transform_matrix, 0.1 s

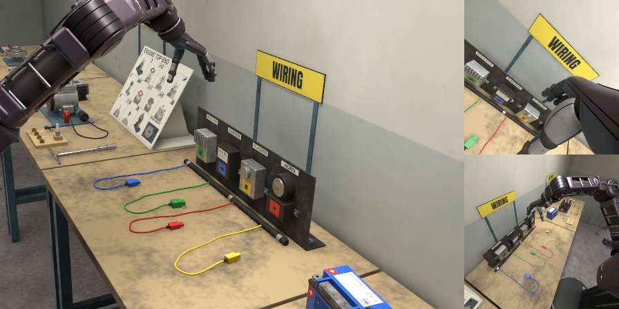R 569 -20 1140, 0 0 -100, 100 0 0, 81, tips 13 -10 103, 18 89 104, 3 90 105, -11 90 102, -24 88 86. Base. Camera 26 -1210 1468, 46 81 -37, 88 -47 6
matrix: 0.000 1.000 -0.002 0.569 1.000 0.000 -0.004 -0.020 -0.004 -0.002 -1.000 1.140; gripper: 0.081; thumb: 0.013 -0.010 0.103; index: 0.018 0.089 0.104; middle: 0.003 0.090 0.105; ring: -0.011 0.090 0.102; little: -0.024 0.088 0.086
base: 0.000 0.000 0.000

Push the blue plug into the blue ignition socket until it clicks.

matrix: 0.000 1.000 -0.002 0.569 1.000 0.000 0.000 -0.022 0.000 -0.002 -1.000 1.140
base: -0.001 0.014 0.020
